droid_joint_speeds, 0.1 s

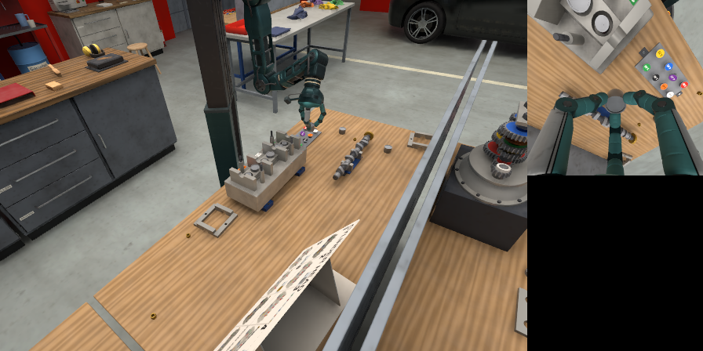R joints 32 -3 129 -40 -111 -120, 274 -191 192, 3 3 -100, 36 93 4, 27, tips 0 -21 152, 19 11 152, -18 11 153. Torso joints 831. Base. Camera 153 -1220 799, -6 76 -65, 100 3 -6

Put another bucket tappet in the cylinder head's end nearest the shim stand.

[0.76, -0.14, 0.45, 0.11, -0.03, -0.61, 0.92, 0.000, 0.000, 0.000, 0.000, 0.000, 0.000, 0.000, 0.000, 0.000, 0.000, 0.000, 0.000, 0.00]
